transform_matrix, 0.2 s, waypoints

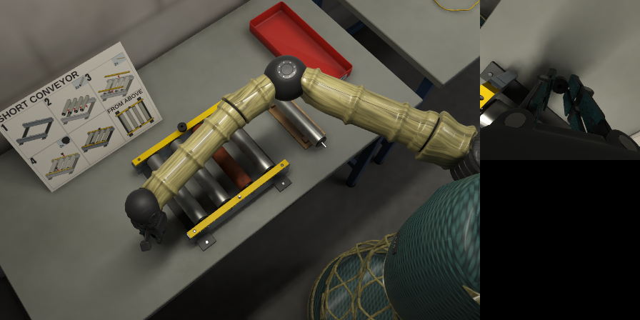R 820 149 64, 4 2 -100, 100 2 4, 25. Base. Camera 457 398 1371, 15 -38 -91, -94 -35 -1
matrix: -0.024 0.999 0.039 0.820 0.999 0.024 0.021 0.149 0.021 0.039 -0.999 0.064; gripper: 0.025
base: 0.000 0.000 0.000

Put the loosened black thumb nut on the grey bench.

matrix: 0.103 0.995 0.011 0.820 0.995 -0.103 0.008 0.149 0.009 0.010 -1.000 0.042; gripper: 0.000
